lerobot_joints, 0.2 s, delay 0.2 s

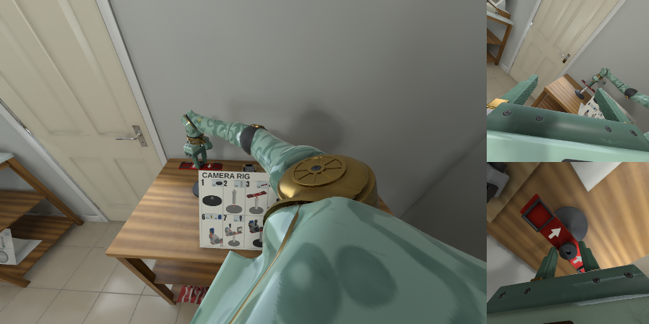R joints 66 52 -57 53 -144 107 144, 519 -516 171, 0 0 -100, 3 100 0, 41. L joints -25 44 25 137 -86 43 -34, 370 250 344, 68 -73 -7, -64 -64 43, 110. Torso joints 458. Base. Head -63 38. Camera 71 -77 648, 36 -70 -62, -89 -46 0
{"right_j1.pos": 65.6, "right_j2.pos": 51.7, "right_j3.pos": -57.2, "right_j4.pos": 52.9, "right_j5.pos": -144.0, "right_j6.pos": 107.3, "right_j7.pos": 144.1, "right_grip.pos": 37, "left_j1.pos": -25.0, "left_j2.pos": 43.7, "left_j3.pos": 24.7, "left_j4.pos": 136.6, "left_j5.pos": -86.0, "left_j6.pos": 43.5, "left_j7.pos": -33.7, "left_grip.pos": 100, "t1.pos": 457.7, "forward.pos": 0.0, "left.pos": 0.0, "turn_left.pos": 0.0, "pan.pos": -62.9, "tilt.pos": 38.3}

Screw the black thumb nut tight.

{"right_j1.pos": 68.9, "right_j2.pos": 52.7, "right_j3.pos": -64.7, "right_j4.pos": 52.6, "right_j5.pos": -137.4, "right_j6.pos": 103.9, "right_j7.pos": 96.8, "right_grip.pos": 37, "left_j1.pos": -25.0, "left_j2.pos": 43.7, "left_j3.pos": 24.7, "left_j4.pos": 136.6, "left_j5.pos": -86.0, "left_j6.pos": 43.5, "left_j7.pos": -33.7, "left_grip.pos": 100, "t1.pos": 457.7, "forward.pos": 0.0, "left.pos": 0.1, "turn_left.pos": 0.0, "pan.pos": -62.8, "tilt.pos": 38.3}
